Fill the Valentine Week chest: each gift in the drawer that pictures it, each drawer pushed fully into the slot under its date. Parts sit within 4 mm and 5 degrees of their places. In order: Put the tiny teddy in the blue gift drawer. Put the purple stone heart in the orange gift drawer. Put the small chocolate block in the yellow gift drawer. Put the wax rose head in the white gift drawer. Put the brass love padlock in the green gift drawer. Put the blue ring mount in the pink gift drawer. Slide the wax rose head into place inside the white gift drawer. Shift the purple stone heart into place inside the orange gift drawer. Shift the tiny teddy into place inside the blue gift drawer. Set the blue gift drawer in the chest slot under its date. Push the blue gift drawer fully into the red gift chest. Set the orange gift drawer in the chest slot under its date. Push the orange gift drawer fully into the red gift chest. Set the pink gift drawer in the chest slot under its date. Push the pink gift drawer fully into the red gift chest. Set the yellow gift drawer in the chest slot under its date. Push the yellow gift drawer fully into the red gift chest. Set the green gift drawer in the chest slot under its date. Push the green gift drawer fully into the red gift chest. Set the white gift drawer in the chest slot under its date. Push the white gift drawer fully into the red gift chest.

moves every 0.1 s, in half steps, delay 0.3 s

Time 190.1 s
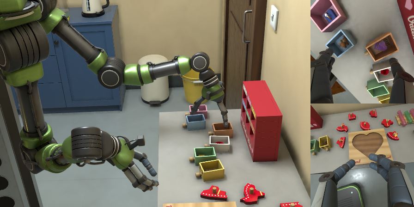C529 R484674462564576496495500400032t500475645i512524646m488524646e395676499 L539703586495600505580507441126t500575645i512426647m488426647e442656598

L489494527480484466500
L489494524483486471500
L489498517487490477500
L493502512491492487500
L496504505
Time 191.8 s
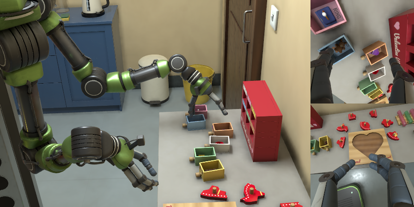C529 R484674462565576496495500400032t500475645i512524646m488524646e395676499 L539703592523597488585474454126t500575645i512426647m488426647e427666603

L502534499
L500534500
L498528501
L497522499500502500500
L495512496500510500500
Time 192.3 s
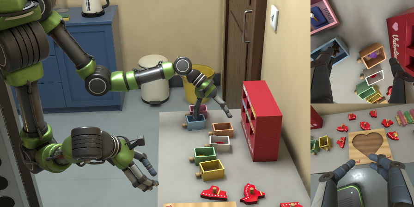C529 R484674462565576496495500400032t500475645i512524646m488524646e395676499 L543707591523597488585474454126t500575645i512426647m488426647e429665603

L491506489500520500500
L486502486500528500500
L484500484500534500500
L483500485500536500500
L483498485499536498500
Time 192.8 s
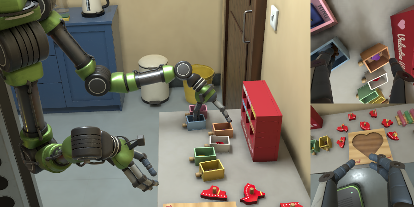C529 R484674462565576496495500400032t500475645i512524646m488524646e395676499 L542711590522597486582474449126t500575645i512426647m488426647e429665603

L483498485499536498500
L481498486499536498500
L481500486500536500500
L479500487498536501500
L479500487498536501500
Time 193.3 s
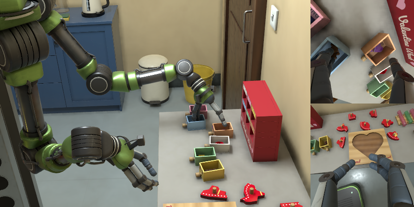C529 R484674462565576496495500400032t500475645i512524646m488524646e395676499 L539711587519597482568474431126t500575645i512426647m488426647e431664604

L479498487498534501500m500499500
L484494491500524500500
L489486495
L494474499
L497462499m500501500
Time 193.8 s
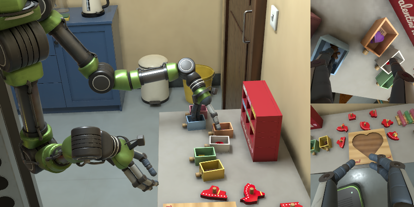C529 R484674462565576496495500400032t500475645i512524646m488524646e395676499 L536711585513597478550474417126t500575645i512426647m488426647e433663605

L498460501
L497464502
L492472506
L483482511
L477488516
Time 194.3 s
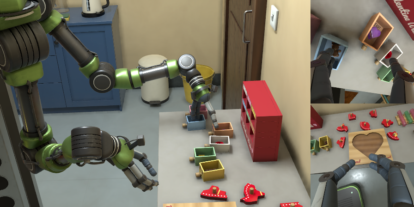C529 R484674462565576496495500400032t500475645i512524646m488524646e395676499 L535706584513597478547474415126t500575645i512426647m488426647e433662605

L473492518
L478492514
hold
hold
hold
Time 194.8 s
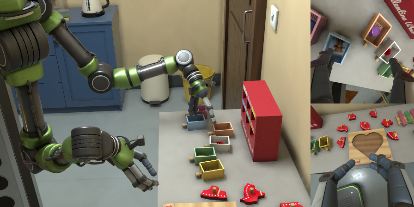C529 R484674462565576496495500400032t500475645i512524646m488524646e395676499 L532703586513597478547474416126t500575645i512426647m488426647e431664606

hold
L504500499500496500500
L512500499500490500500
L523502499500478500500
L531504499499470498500
L535504498499464498500
